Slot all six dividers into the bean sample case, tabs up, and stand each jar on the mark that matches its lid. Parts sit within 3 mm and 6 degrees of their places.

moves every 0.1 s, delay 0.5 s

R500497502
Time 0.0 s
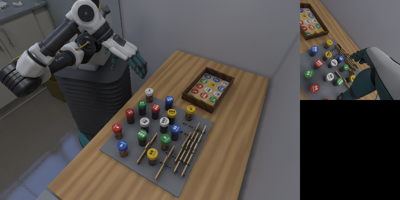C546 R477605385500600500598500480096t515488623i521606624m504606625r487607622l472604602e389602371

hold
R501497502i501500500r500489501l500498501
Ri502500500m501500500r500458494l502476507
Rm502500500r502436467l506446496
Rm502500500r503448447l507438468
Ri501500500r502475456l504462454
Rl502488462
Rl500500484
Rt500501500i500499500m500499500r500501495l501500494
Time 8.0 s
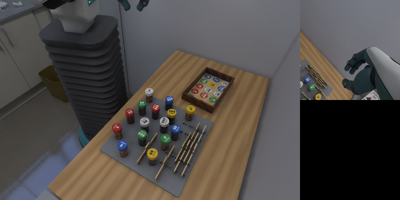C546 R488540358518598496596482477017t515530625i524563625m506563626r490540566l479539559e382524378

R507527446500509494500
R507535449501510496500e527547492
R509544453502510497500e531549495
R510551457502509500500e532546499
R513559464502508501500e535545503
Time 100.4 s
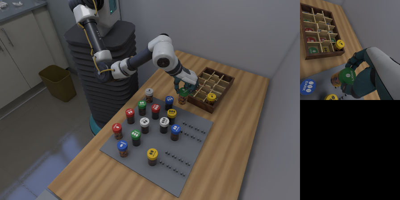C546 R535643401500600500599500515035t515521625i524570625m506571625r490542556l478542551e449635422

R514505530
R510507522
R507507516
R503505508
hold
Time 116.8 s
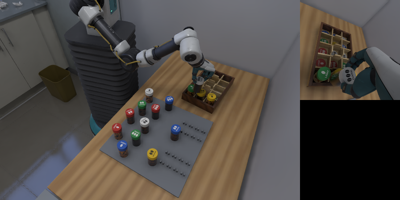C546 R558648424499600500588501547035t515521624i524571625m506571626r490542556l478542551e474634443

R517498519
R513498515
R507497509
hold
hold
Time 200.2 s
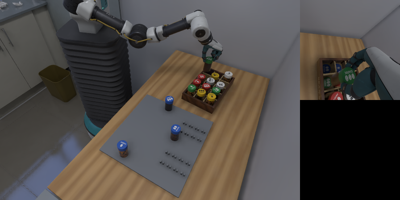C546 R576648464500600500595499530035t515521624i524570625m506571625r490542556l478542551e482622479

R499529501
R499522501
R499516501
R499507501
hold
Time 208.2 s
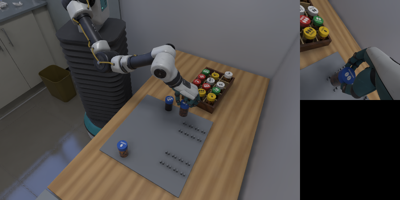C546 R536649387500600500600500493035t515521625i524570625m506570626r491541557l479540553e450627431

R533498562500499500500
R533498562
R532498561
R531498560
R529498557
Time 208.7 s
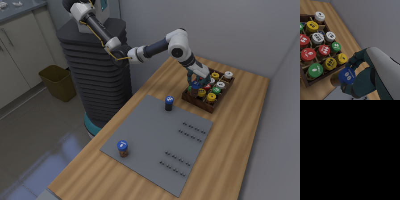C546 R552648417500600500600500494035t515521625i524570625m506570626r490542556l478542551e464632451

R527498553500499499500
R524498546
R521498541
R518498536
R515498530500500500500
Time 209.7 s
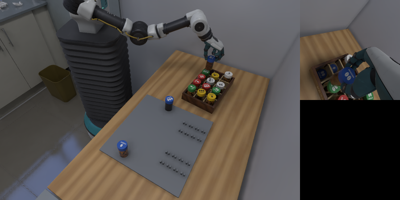C546 R580648468500600500600500496035t515521625i524570625m506570626r490543556l478542551e483621487

R499498501
hold
R499504501
R500514501t502513498
R499527500
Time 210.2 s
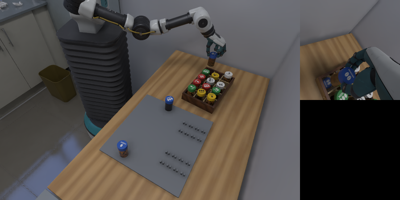C546 R585648475500600500600500496035t515521625i524570625m506570626r490543556l478542551e485617491

R499534500
R499536501
R499531502
R499525502
R499518501
R499512501t500513498
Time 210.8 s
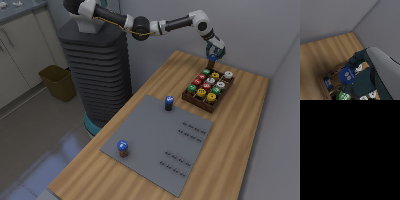C546 R585653475500600500600500496035t516521625i524571625m506570626r490543556l478542551e484618491

hold
hold
R498500501
hold
hold
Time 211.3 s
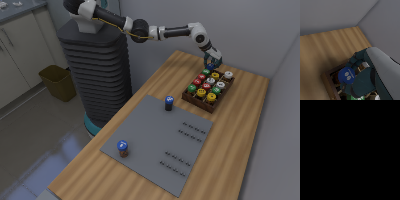C546 R585668475500600500600500496035t516521625i524571626m506570626r490543556l478542551e483621490

Rt500510498i500496499m500495498
R498499501t500503500i500499500m500498500
Rt500499500i500501500m500501500
R499497501t500497500i500503500m500503500
R499488501t500495500i500505500m500505500
R497477500500501500500t499493499i500507499m500509499r500498504l501498502
R490469491500506500500t499497500i500505500m500506500r500499503l500499503
R479472480500511500500r500498507l500499504
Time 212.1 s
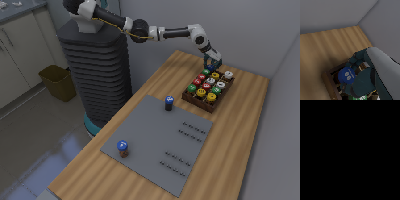C546 R585669475500600500600500496036t516520625i524571626m506570626r490543556l478542551e483621490

R468480466500517500500r500500504l500499503
R460489458500519500500t500501500m500499500r500499503l501497504
R455495451500521500500r500500502l501498503
R453497449500522500500l500500504
R452499447499523501500r500500502l500500502
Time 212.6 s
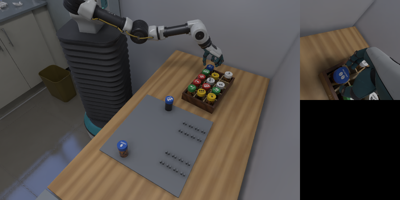C546 R583662473500600500600500491050t515514625i524578625m506579626r490542559l478541553e482622490

R452499448499523501500r500500502
R452499448500523501500
R452498447500523501500r500499501
R452498447500523501500
R452498448500522500500l500501500
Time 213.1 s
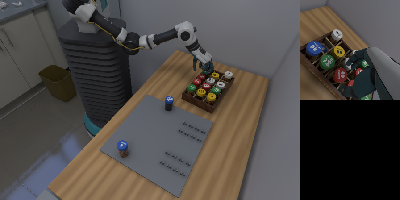C546 R563658451501600500591499459049t515515625i524579626m506578626r490541564l479539559e471637486

R451498448500523500500
R452498449499523500500
R452498448499523501500
R453498449500522501500
R452498448500522501500
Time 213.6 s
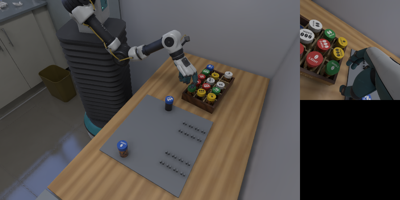C546 R540658425500600500569500428049t515515625i524579626m506578626r490540566l479538559e459646472

R452498449500522500500
R452498449500522500500
R452497448500523500500
R453498449500523500500
R454498450499522500500
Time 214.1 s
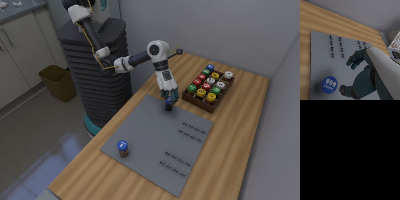C546 R516658400500600500537500407049t515515625i524579626m506578626r490540566l478539559e443649452

R456498453499521501500
R459498456500519501500
R463499461500517500500
R467499465500515500500
R472500471499513500500
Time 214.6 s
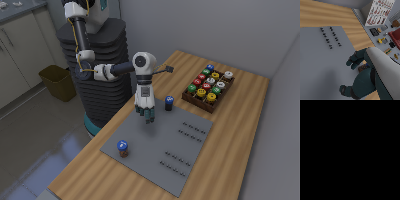C546 R493658375501600501501501400049t515515625i524579626m506578626r490540566l478539559e425640430

R477501476499511500500
R482503483500509500500
R487504487500507500500
R493502494
hold
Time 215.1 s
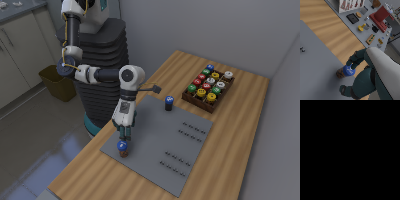C546 R475658355500600500471501404049t515515625i524579626m506578626r490540566l478539559e412627418

R499498501
hold
hold
hold
hold
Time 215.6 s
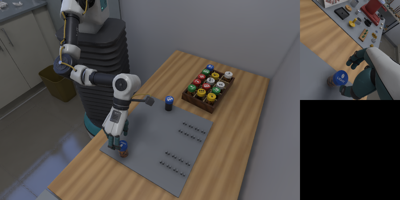C546 R469660347501600500460500408049t515515625i524579626m506578626r490540566l478539559e410624415

R500499502
hold
R500499501
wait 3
R500505502
R500513502
R499517502
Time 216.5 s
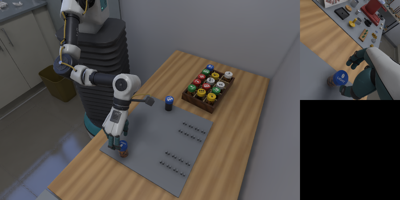C546 R469661347500600500461500408049t515515625i524579626m506578626r490540566l478539559e411624416

R499516501
R499513501
R500509501
R500504501
hold
hold
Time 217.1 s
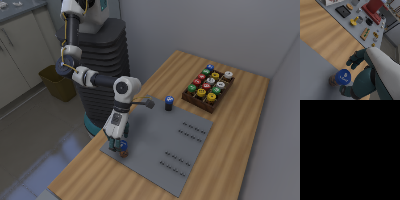C546 R469665347500600500461500408049t515515625i524579626m506578626r490540566l478539559e411626417

hold
R499499501t500505500i499495500m500494500
hold
Rt500505500i500495500m500494500
Rt500505500i500495500m500494500
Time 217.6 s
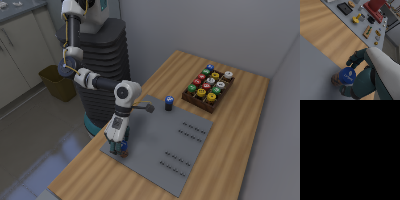C546 R469670347500600500461500408049t515515625i524579626m506578626r490540566l478539559e412629419

Rt500505500i500495500m500494500
Rt499500500i500494500m500499499
Rt500503499i500499499m500497498
Rt500508498i500498499m500495498r500500499
Rt501514497i499497499m500494498r500500497l501500497
R500496502t501511498m500495499
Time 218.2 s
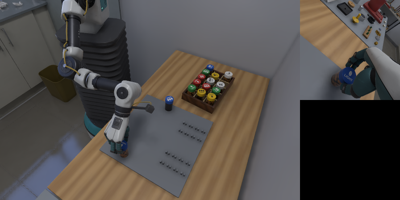C546 R469670347500600500461500408037t516520625i524572626m506572626r490540566l478539559e412629419

R500487502m500494499r500500497
R501475503500499500500r500500497l501500498
R505463507500493500500l500500498
R511459514500486500500i500495499r500500497l500500498
R522460526500480500500t500511498m500493498r500500497l500500498
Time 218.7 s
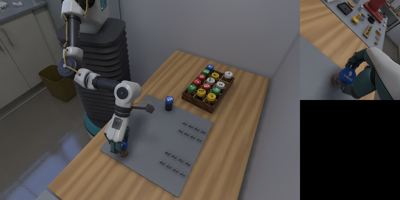C546 R469670347500600500461500408035t516521624i524571625m506571626r490540564l479539558e412629419

R532465537500477500500t500512498i500494499l500501498
R542474547500475500500t500513498r500501498l500501498
R547484551500474500500l500501498
R548492552500474500500i499495499
R549496553500473500500r499501499l500501499
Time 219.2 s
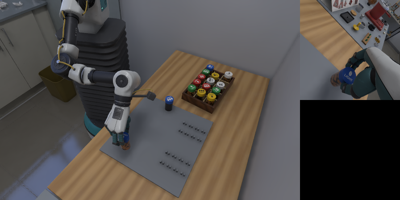C546 R472657350500600500472500404035t516521624i524571625m506571626r490540560l479540554e408622415

R549498553500473500500
R549498553500473500500
R549498553500473500500r500501499
R549498554500473500500
R548499553500474500500
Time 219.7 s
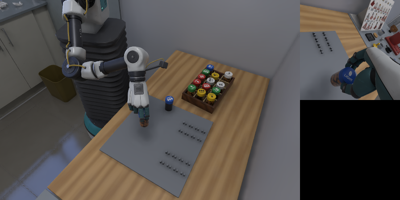C546 R493648373500600500513500401035t516521625i524570625m507571626r491541557l479541552e416629420

R548498554500473500500
R547498553500473500500
R547498553500473499500
R547498552500474499500
R547498553500474499500
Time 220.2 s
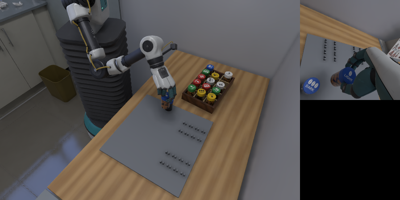C546 R517648398500600500555500417035t516521625i524570625m507571626r490542556l478542551e438643439

R548498553500473500500
R546498552500474500500
R544498549500476500500
R540498546500478499500
R535498540500480499500
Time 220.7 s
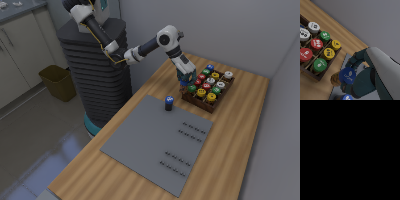C546 R540648423500600500586500449035t516521625i524570625m507571626r490542556l478542551e457644460

R532498536500482499500
R527498530500485499500
R522498526500487499500
R517498521500490500500
R513497516500492500500
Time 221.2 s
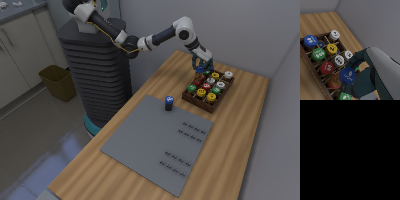C546 R562648446500600500599500487035t516521625i524570625m507571626r490542556l478542551e472635474

R507497510
hold
hold
hold
hold
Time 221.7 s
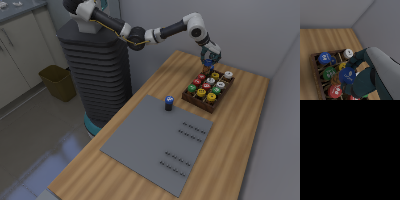C546 R574648459500600499599501510035t516521625i524570625m507571626r490542556l478542551e480626479

B501500501
B506497506
B516493515
R501500500 B527489524
B532487529
Rt502513498r500501499 B530487527
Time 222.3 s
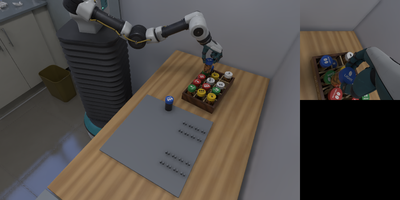C546 R576648460500600500599500513035t516521625i524570625m507571626r490542556l478542551e481624480

B523490520
B511496510
hold
hold
hold
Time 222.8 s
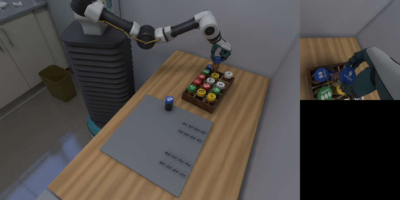C546 R590648465500600500598500520035t516521625i524570625m507571626r490542556l478542551e492623478

Rt500512498i499494499
hold
hold
hold
hold
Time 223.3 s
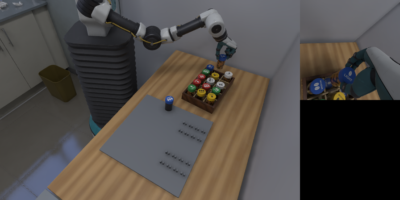C546 R595647468500600499597500522035t517521625i524571625m507571626r490543556l478542551e499625478

hold
hold
R500510499
R500522498
R499534498t499513497
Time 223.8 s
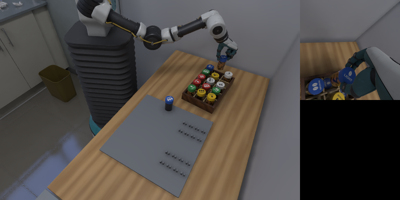C546 R596648467500600500597500522035t517521625i524570625m507571626r490543556l478542551e500624478

R499535500
R499533501
R499529501
R499521501
R499515501
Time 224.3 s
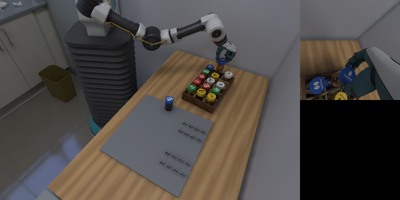C546 R596654467500600500597500522035t517521625i524570625m507571626r490543556l478542551e499625477

R499507501
hold
hold
hold
Rt501509498i499496499m500494498
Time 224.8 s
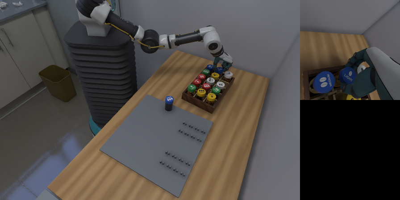C546 R596669467500600500597500522035t515521624i524570625m507571626r490543556l478542551e496629477

R499499501t500503500i500499500m500498500
Rt500499500i500501500m500501500
R498497501t500497500i500504500m500504500
R498487501t500496500i500506500m500506500
R497476499500502500500t500494500i500508500m500509500r500498504l500499501
R489468493500506500500t500497500i500505500m500505500r500499503l501498505
R477471484500511500500t500499500m500502499r500498507l500499504
R461481473500516500500r500499504l500499503
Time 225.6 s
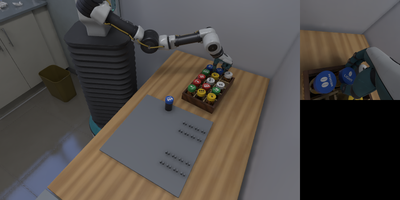C546 R596670467500600500597500522037t515519625i524571625m507571626r490543556l478542551e496629477

R451491464500519500500t500501500l500500502
R443497459500521501500r500500502
R441498457500522501500r500500502l500500502
R440499457500522501500r500500502
R441499457500522500500r500500502l500500502
